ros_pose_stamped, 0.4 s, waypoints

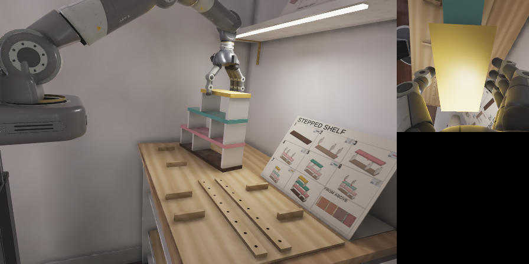R 740 172 343, 1 1 -100, 100 4 1, 123, tips 0 -74 175, 30 72 178, 0 72 178, -30 71 178. Base. Camera 122 -715 419, 48 84 -25, 88 -48 6
pose: {position: {x: 0.7395, y: 0.1723, z: 0.3431}, orientation: {x: 0.691, y: 0.723, z: 0.007, w: 0.001}}
gripper: {position: 0.1226}
thumb: {thumb_x: 0.0000, thumb_y: -0.0743, thumb_z: 0.1753}
index: {index_x: 0.0303, index_y: 0.0717, index_z: 0.1779}
middle: {middle_x: 0.0000, middle_y: 0.0716, middle_z: 0.1776}
ring: {ring_x: -0.0303, ring_y: 0.0712, ring_z: 0.1778}
base: {forward: 0.0000, left: 0.0000, turn_left: 0.000}

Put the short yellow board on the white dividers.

pose: {position: {x: 0.7391, y: 0.1717, z: 0.3534}, orientation: {x: 0.691, y: 0.723, z: 0.007, w: 0.001}}
gripper: {position: 0.1213}
thumb: {thumb_x: 0.0000, thumb_y: -0.0741, thumb_z: 0.1763}
index: {index_x: 0.0303, index_y: 0.0720, index_z: 0.1777}
middle: {middle_x: 0.0000, middle_y: 0.0711, middle_z: 0.1776}
ring: {ring_x: -0.0303, ring_y: 0.0721, ring_z: 0.1777}
base: {forward: -0.0001, left: 0.0000, turn_left: 0.000}
